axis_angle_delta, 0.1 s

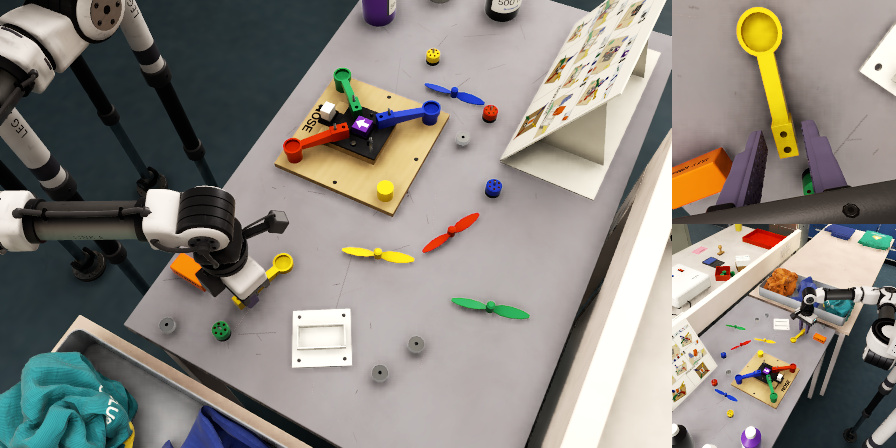R 609 -212 31, 0 0 -100, 96 -27 0, 31. Base. Camera 965 -440 896, -29 40 -87, 87 48 -7

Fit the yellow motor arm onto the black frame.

position: 0.0 0.0 -0.8
base: 0.0 0.0 0.0
